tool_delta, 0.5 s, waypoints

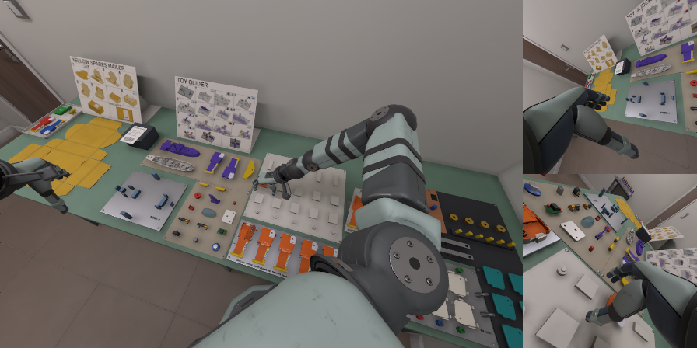R 14 693 412, -4 100 -3, -94 -3 35, 65, tips 13 0 105, 20 78 105, 5 79 105, -8 34 55. L -425 359 213, 0 100 0, 52 0 -85, 81, tips 13 10 103, 18 -89 104, 3 -89 105, -11 -90 102. Base. Head -31 54. Camera 748, 0 81 58, 100 0 0

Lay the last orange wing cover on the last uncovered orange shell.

R429528517501500502501t500500500i500500500m500500500r500500500 L500499500 B500500500
